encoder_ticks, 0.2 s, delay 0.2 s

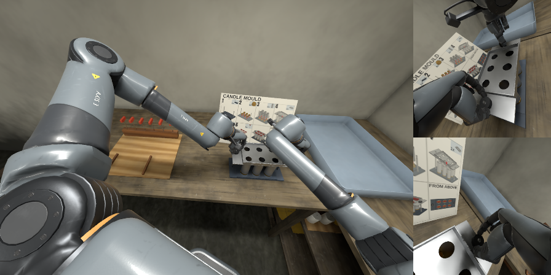R joints 50 26 -50 86 17 -104 94, 649 -117 153, -1 -2 -100, 70 -71 1, 13, tips 17 25 123, 25 66 124, 6 45 65, -14 42 58. L joints 102 65 -126 120 37 -30 88, 560 106 151, -1 -1 -100, -92 39 1, 11, tips 16 -27 123, 25 -65 124, 6 -45 64, -13 -42 57. Torso joints 629. Base. Head 27 45. Camera 123 37 647, 63 32 -70, 46 -89 0
2617,2339,1474,3028,2241,861,3122,13,17,25,123,25,66,124,6,45,65,-14,42,58,3212,2792,617,3416,2464,1708,3052,11,16,-27,123,25,-65,124,6,-45,64,-13,-42,57,629,0,0,2048,2356,2556

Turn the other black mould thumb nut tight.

2589,2426,1468,3119,2286,999,2954,15,17,24,123,25,67,125,6,45,65,-13,42,57,3199,2779,646,3433,2472,1601,3154,13,16,-26,123,25,-66,124,6,-45,64,-13,-41,57,630,0,0,2048,2356,2556
